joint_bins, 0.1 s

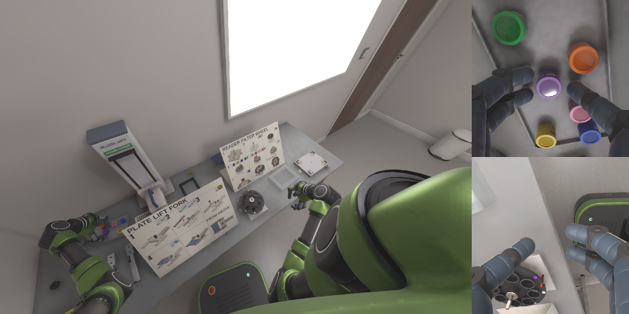R joints 52 -15 126 38 -85 133, 339 -410 916, 8 9 -99, -100 -4 -9, 30, tips 0 -24 146, 12 23 146, -12 23 146. L joints 41 20 71 35 -71 115, 532 533 825, 0 0 -100, 95 -31 0, 32, tips 0 25 146, 12 -24 147, -12 -24 147. Torso joints 677. Base. Camera 106 -24 1678, 61 -21 -77, -32 -95 0

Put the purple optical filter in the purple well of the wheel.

128 128 128 128 128 128 61 128 128 128 128 128 128 128 128 128 128 128 128 128 128 128 49 128 123 128 128 132 128 128 132 128 128 128 128 128
